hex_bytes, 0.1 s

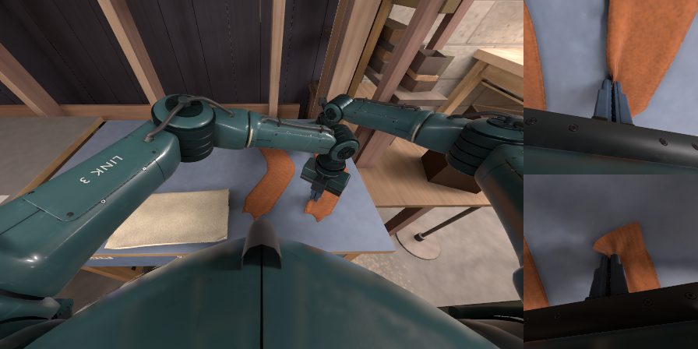R 195 446 549, -11 91 41, 95 -2 30, 3. L 164 449 293, -1 100 0, 83 1 -56, 2. Base. Head 0 50. Camera 1243, 0 76 65, 100 0 0

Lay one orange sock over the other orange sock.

8707757877F88077F8FF57B17787627F38047FFFFA7FF7FD7FD800800
